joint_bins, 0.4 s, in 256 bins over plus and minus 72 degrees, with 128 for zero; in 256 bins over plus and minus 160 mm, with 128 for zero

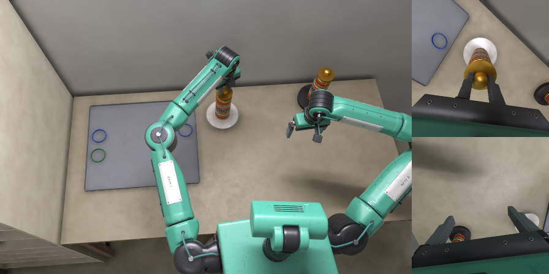R joints 121 52 -95 119 -64 98 -111, 451 -219 1071, 0 0 -100, 0 100 0, 110. L joints 99 10 -86 59 94 -99 -107, 717 31 1001, 0 0 -100, 39 -92 0, 29. Torso joints 528. Base. Camera -56 220 2281, 41 -6 -91, -15 -99 0

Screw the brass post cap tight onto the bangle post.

128 128 128 128 128 128 128 255 128 128 127 128 129 128 119 53 128 128 128 128
